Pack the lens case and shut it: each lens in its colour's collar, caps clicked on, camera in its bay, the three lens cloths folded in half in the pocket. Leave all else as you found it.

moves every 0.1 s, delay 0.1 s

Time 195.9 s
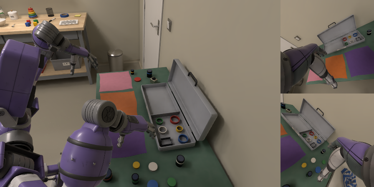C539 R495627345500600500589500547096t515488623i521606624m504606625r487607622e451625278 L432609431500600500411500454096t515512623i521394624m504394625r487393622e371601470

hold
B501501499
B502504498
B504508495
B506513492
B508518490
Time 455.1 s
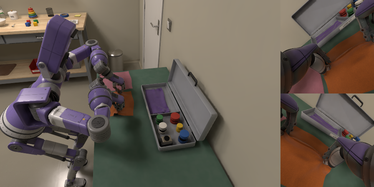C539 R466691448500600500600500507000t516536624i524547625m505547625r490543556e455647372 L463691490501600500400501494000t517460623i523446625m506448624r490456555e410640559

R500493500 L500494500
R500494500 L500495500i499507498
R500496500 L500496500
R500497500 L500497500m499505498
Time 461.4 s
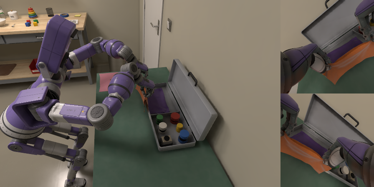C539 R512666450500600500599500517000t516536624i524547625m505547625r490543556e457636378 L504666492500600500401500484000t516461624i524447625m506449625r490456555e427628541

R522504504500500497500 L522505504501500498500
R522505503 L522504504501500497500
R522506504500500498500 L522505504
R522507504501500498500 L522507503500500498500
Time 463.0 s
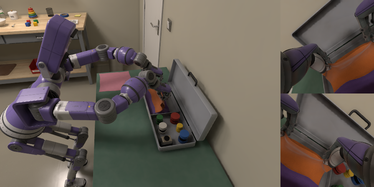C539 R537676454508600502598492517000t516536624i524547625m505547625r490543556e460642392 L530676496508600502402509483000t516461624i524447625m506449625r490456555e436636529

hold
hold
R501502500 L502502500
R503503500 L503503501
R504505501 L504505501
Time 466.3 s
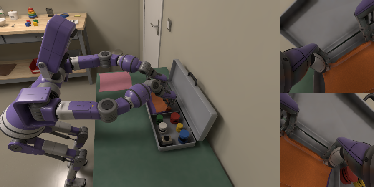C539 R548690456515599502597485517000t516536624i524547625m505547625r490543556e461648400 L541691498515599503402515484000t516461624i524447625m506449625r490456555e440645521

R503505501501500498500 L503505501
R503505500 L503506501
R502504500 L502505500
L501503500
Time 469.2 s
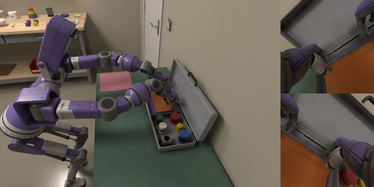C539 R549688456515599503597484517018t515530624i524563625m506564625r490540566e461647401 L542688498516599503403516484018t515470624i523436625m506437625r490460566e440644520

R495487499500500502500 L495488499500500502500
R495489498500500502500 L495489499500500502500
R495490499 L495489499
R496492500500500501500 L496491500500500501500
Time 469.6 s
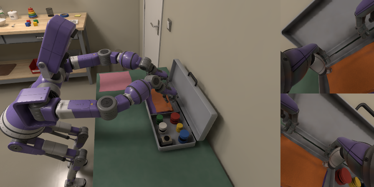C539 R547682456513599502598487517018t515530624i524563625m506564625r490540566e461645401 L540683498513599503402513484018t515470624i523436625m506437625r490460566e440640521

R497493500499500501500 L497494500500500501500
hold
hold
hold
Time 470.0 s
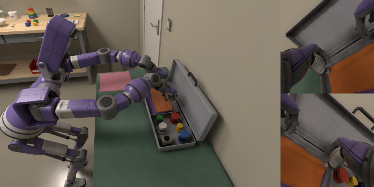C539 R546680456512599502598488517018t515530624i524563625m506564625r490540566e461643400 L539680497512599502402512484018t515470624i523436625m506437625r490460566e439639522

L500500500
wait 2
R490499502500500501500t500494500i500506500m500506500 L490499503500500501500t500506500i500495500m500494500
R478497505500500502500t500488500i500512500m500511500 L478497506t500511500i500489500m500489500
R466494508500500502500t500484500i500516500m500515500 L466495509499500502500t500516500i500485500m500485500
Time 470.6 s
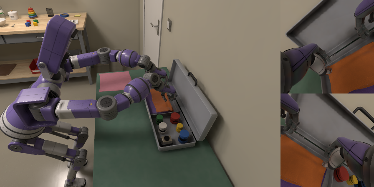C539 R543680456511599502598489517025t515527624i524567625m506567625r490540566e461643399 L536680498511599502402511484024t515473624i523433625m506433625r490460566e439639523

R460494510500500502500i500511500 L460494510499500503500e480491537
R457495511500500503500 L457494512499500503500i500494500
R458495513499500503500 L458495514500500503500
R460496519499500503500 L459496520500500503500
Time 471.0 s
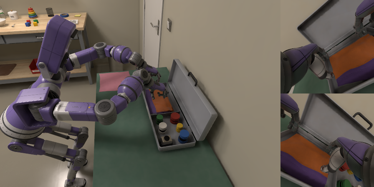C539 R527678460508600502598492517051t515513624i524580625m506580625r490540566e460642391 L520678502509600502402509484051t515487624i524420625m506420625r490460566e431636538

R463498525499500503500 L463498524499500503500
R465500529 L465500528
R466501532500500502500 L466501531499500502500e466499530
R468501532500500502500 L467501532500500502500
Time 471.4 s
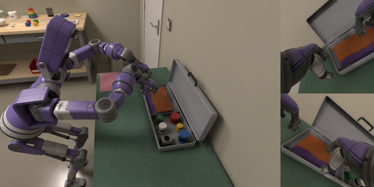C539 R512677471506600501598494517052t515513624i524580625m506580625r490540566e461641394 L505677513506600501402507483052t515487624i524420625m506420625r490460566e419636552

R468501531 L468501532500500502500
R467502532 L467502532500500502500
R467501532500500501500 L467501532500500502500
R468500531500500502500 L468501531499500502500
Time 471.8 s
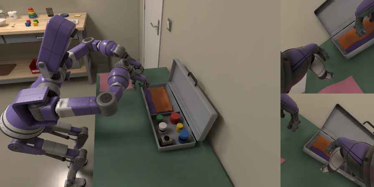C539 R499677484504600501598496517052t515513624i524580625m506580625r490540566e461640403 L491678526505600501402505483052t515487624i524420625m506420625r490460566e404637563

R467501531 L467501532499500502500
R467501532499500502500 L467501532500500502500
R467502531 L467502530
R466504528 L466505528500500502500
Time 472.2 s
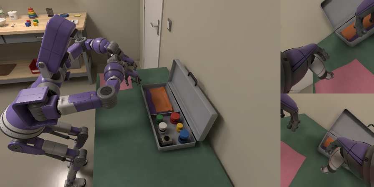C539 R483678498502600500599498517052t515513624i524580625m506580625r490540566e458639418 L476678540502600501401503483052t515487624i524420625m506420625r490460566e384640571

R464508525500500501500e492492526 L464508526
R463511522e492487521 L463511522
R461513520e491489522 L461514520
R461515518e491499522 L461515518500500501500
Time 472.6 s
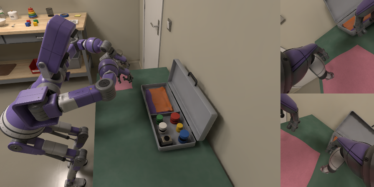C539 R470681507501600500599499517052t515513624i524580625m506580625r490540566e456636426 L463682549501600501401502483052t515487624i524420625m506420625r490460566e371642573

R463515517500500501500e490505524 L463515518
R468519515e491510521 L468518515499500501500
R475521512e493510515 L475520512499500501500
R486522506e496512509 L486522506
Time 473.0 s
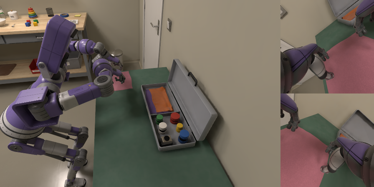C539 R456688513500600500599500516052t515513624i524580625m506580625r490540566e452638435 L449689555501600500401501483052t515487624i524420625m506420625r490460566e353644572

R495519502e499515503 L495520503
R500512500e500513501 L500512500
R501505500 L500505500
L500500500
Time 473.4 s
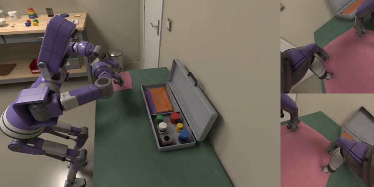C539 R454695514500600500599500516052t515513624i524580625m506580625r490540566e451643438 L446695556500600500401500483052t515487624i524420625m506420625r490460566e349644571

hold
hold
R500502500 L501501500
R500503500 L501503500
R500505500 L501504500
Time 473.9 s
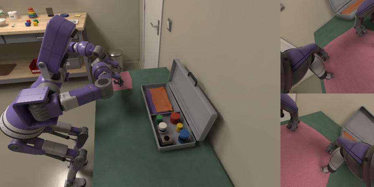C539 R454695514500600500599500517052t515513624i524580625m506580625r490540566e451643437 L446696557500600500401500483052t515487624i524420625m506420625r490460566e349644571

R501504500 L501504500
R501503500
hold
hold
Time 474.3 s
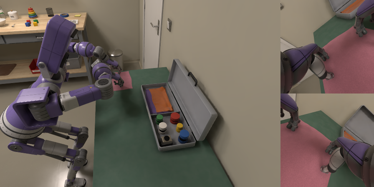C539 R454697514500600500599500517052t515513624i524580625m506580625r490540566e451644437 L447697557500600500401500483052t515487624i524420625m506420625r490460566e350644571

hold
L500501500
R500502500 L500502500
R500503500 L500504500
R500504500 L500504500
R500504500 L500505500
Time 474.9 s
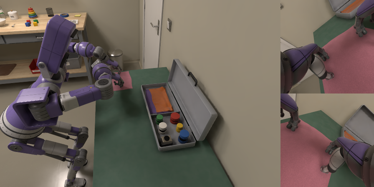C539 R454697514500600500599500517052t515513624i524580625m506580625r490540566e451644437 L447697557500600500401500483052t515487624i524420625m506420625r490460566e350644571

R500505500 Lm501499500
Lt500499500
L500504501
Rt500501500
Lm500498500
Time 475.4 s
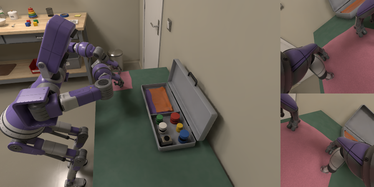C539 R454698514500600500599500517052t515513624i524580625m506580625r490540566e451645437 L447697557501600500401501483052t515487624i524420625m507420625r490460566e350644571

Rm500500501 Lm500498501
Li500499500
Rt499501501
R500504500t500506500i500495500m500495500 Lt500494500i500505500m500505500
Rt500512500i500489500m500489500 Lt500488500i500511500m500511500
Ri500488500m500488500 Li500512500m500512500
Rt500499500i500488500m500501500 L499504500t500492500i500512500m500499500
R499504500t500504499i500499500m500498499 Lt500497499i500501500m499502499
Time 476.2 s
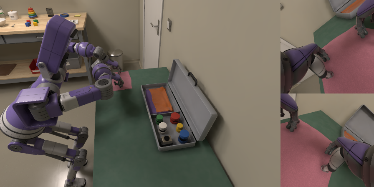C539 R454697514500600500599500516041t515517625i524570625m507576626r490540566e451645437 L447697557501600500401501483040t515482625i524429625m507425626r490460566e350644571

Rt501513498i499497499m500493498r500500498 Lt501489498i499503499m499507498r500499498
Rt501520496i499495498m499489498r500500497 Lt501481496i499507498m499511498r500500497
Rt502521496i499492498m499490498r500500497 Lt501479496i499508498m500510498r500500497
R501503500t501517496i499492498m500492498r500500497 Lt501485496i499510498m500507498r500500497
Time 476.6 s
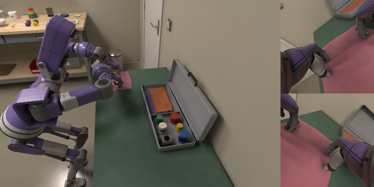C539 R454698514500600500599500517027t515525623i523566625m506569624r490540564e451645437 L447697556501600500401501483026t516473623i523433625m506432624r490459565e350644571

Ri499491498m500494499r500500497 Lt501491498i499509498m500506499r500500497
R499503500t500505498i499491498m500495499r500500497 Lt500495498i499509498m500505499r500500497
R499503500t500504499i500493499m500496500r500500497 L499503500t500496499i499507499m500504500r500500497
R499503500t500504500i500494500m500497500r500501497 L499503501t500495499i500505499m500504500r500499497
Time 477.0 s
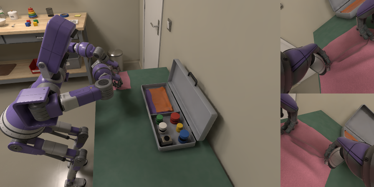C539 R454698514500600500599500516002t517542619i522558623m506560622r490541560e451645437 L447698557500600500401500483002t517459620i523442623m506440622r490460561e350644571

R499504499t500504500i500494499m500497500 L499504501t500494499i500506499m500504500r500499497
Rt500504499i499493498m500496499r500501498 Lt500493498i500507498m500504499
Rt500501500i499494499m500497500r500501499 Lt500495499i499506499m500503500r500499498
Rt499497502i499496500m500500501r500501499 Lt499498500i499505499m500501500
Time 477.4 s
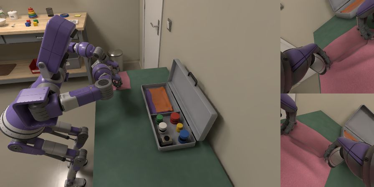C539 R454698514501600501599499516000t517545620i523556624m506556622r490542557e451645437 L447698557501600500401501483000t517458620i523444624m506445622r490459557e350644571

Rt499495503i500497500r500501499 Lt499501501i499503500m500499501r500499499
Rt499495503m500502502r500501500 Lt499503501i500502500m500499501
Rt500495502r500500501 Lt499504502m500498502r500500501
Rt500496501i500498500r500499503 Lt499504502i500501500r500500502
Rr500498504 Lt499504502i500500501r500501503
Rt500497500r500499504 Lt499500500i500502500m500501500r500501503
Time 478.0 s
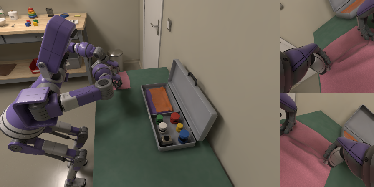C539 R454698514501600501599499516002t516539623i523555625m506557624r490542557e451645437 L447698557501600500401501483001t516460622i523445624m506444624r490458557e350644571

Rt500498501r500499503 L499504500t500496499i499504499m500503499r500500501
R498506501499499501500r500500503 Lt500494499i499505499r500499499
Rt500499501i500499500 Lm500503499r500499498
Rr500500502 Lt500494498r500499498
